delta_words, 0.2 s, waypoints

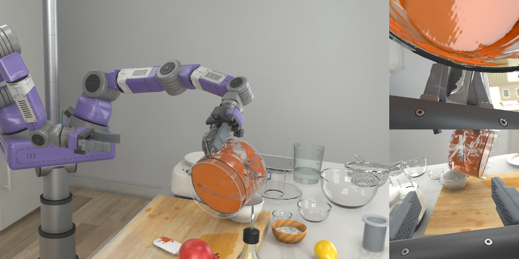R -238 442 1555, 99 5 -15, -15 0 -99, 94. L 66 398 1414, -37 58 -72, 74 -28 -61, 19. Camera 696, 1 24 97, 100 -4 0

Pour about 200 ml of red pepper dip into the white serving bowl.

R left 1 away 1 L right 8 up 8 away 6 tipnear 2 ccw 1 tipleft 1 close 19
